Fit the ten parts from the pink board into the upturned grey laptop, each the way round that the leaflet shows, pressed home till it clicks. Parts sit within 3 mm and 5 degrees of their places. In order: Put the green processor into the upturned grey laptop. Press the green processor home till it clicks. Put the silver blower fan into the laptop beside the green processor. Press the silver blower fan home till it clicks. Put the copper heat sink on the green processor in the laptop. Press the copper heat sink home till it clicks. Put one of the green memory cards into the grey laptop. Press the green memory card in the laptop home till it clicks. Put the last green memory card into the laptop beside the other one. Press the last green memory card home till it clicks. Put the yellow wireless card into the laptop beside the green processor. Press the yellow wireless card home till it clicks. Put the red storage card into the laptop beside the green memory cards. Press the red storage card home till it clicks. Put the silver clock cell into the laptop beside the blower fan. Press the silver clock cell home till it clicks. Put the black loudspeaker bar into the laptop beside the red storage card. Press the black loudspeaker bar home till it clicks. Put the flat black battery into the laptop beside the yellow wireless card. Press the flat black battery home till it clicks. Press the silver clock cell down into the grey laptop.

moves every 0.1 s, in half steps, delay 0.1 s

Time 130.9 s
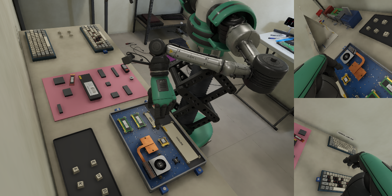C542 R478583507500600500401500483096t515488623i521606624m504606625r487607622l472604602e515566591 L522627369501600501476500597052t515498624i515406627m506456574r490460566l479461559e598579376

L416498556499548502500t500495500e446506504
L416500556500546500500t500495500
L414500555502546501500t500495500i500491498
L413500557502546501500t500496500
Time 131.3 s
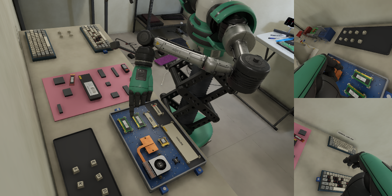C542 R478583507500600500401500483096t515488623i521606624m504606625r487607622l472604602e515566591 L504627381501600500509500600045t515491624i515407627m506456574r490460566l479461559e586581377

L416500556501546503500t500496500
L416498556499546502500
L416500556499546502500t500497500
L414500555501546503500
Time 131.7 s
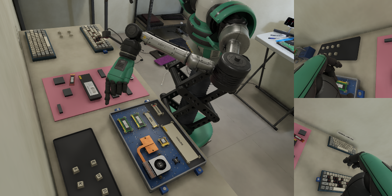C542 R478583507499600500401499483096t515488623i521606624m504606625r487607622l472604602e515566591 L484627394501600500545500589043t515486624i515399625m506456574r490460566l479461559e571584381

L414500555502546501500t500498500
L416500556502548501500t500498500e448500527
L416500556501548503500
L415498553501546503500
